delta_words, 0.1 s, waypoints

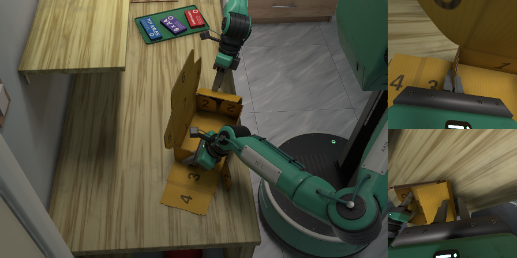R 80 959 957, -25 91 -32, 28 39 88, 26. L -16 1030 707, -62 76 17, 27 0 96, 2. Base. Camera 1048, 0 78 63, 100 0 0

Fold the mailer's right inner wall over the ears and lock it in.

R left 11 near 29 tipaway 2 open 9 L right 2 down 22 near 1 tipaway 0 close 2 B500500500
